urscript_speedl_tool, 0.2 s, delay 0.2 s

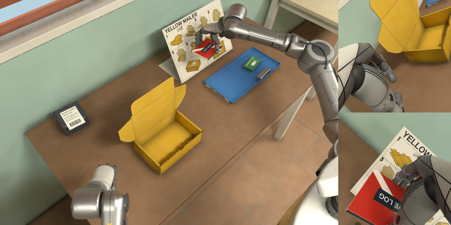R 177 891 1076, 0 100 -1, -79 1 62, 84, tips 10 -2 134, 25 99 136, 7 99 135, -11 99 131. L -191 928 404, 0 99 14, -4 14 -99, 10, tips 17 -32 122, 18 -70 124, 7 -47 80, -11 -43 71. Base. Camera 1901, 0 79 61, 100 0 0

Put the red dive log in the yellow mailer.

speedl(in_tool([0.162, 0.046, -0.091, -0.02, -0.01, 0.07]), a=5) # right
rq_move(85) # right
set_thumb([0.000, 0.000, 0.000]) # right
set_index([0.000, 0.000, 0.000]) # right
set_middle([0.000, 0.000, 0.000]) # right
set_ring([0.000, 0.000, 0.000]) # right
speedl(in_tool([-0.003, 0.002, 0.001, 0.00, 0.00, 0.00]), a=5) # left
rq_move(231) # left
set_thumb([0.000, 0.000, 0.000]) # left
set_index([0.000, 0.000, 0.000]) # left
set_middle([0.000, 0.000, 0.000]) # left
set_ring([0.000, 0.000, 0.000]) # left
set_base([0.000, 0.000, 0.00])
